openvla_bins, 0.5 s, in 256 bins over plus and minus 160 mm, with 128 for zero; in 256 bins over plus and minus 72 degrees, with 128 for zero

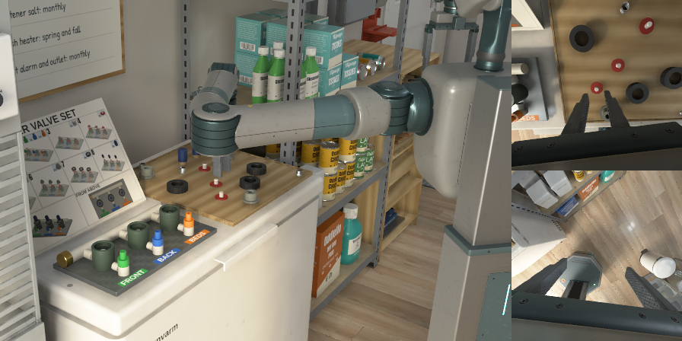R 581 -316 2124, -3 92 39, 97 -6 22, 128. L -92 -3 1890, -4 92 39, 45 -34 83, 34. Base. Camera 1691, 4 -92 -40

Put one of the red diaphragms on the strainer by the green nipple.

128 128 128 128 128 128 255 126 166 145 128 128 128 68 128 128 128
